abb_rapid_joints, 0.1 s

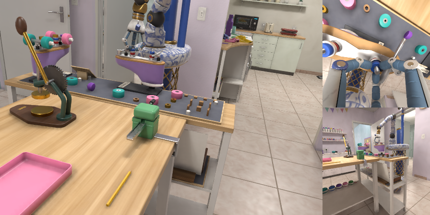R joints -66 26 -69 125 32 41 70, 440 26 993, 13 -7 -99, -6 -100 6, 20, tips 0 -19 132, 15 8 132, -15 8 132. Torso joints 571. Base. Camera 1644 563 1246, -88 -26 -39, -32 94 10
MoveAbsJ [-65.9,26.3,-69.2,125.3,31.7,41.5,70.1], vmax, fine, tool0;
g_MoveTo 19.6;
Set_thumb [0.0,-18.9,132.3];
Set_index [15.0,8.2,131.6];
Set_middle [-15.4,8.0,132.3];
Set_torso [571.4];
Set_base [0.0,0.0,0.0];

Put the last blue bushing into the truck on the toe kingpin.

MoveAbsJ [-65.8,26.3,-69.1,125.4,31.8,41.4,70.1], vmax, fine, tool0;
g_MoveTo 23.3;
Set_thumb [0.0,-20.9,132.3];
Set_index [17.5,9.7,131.6];
Set_middle [-16.8,8.2,132.1];
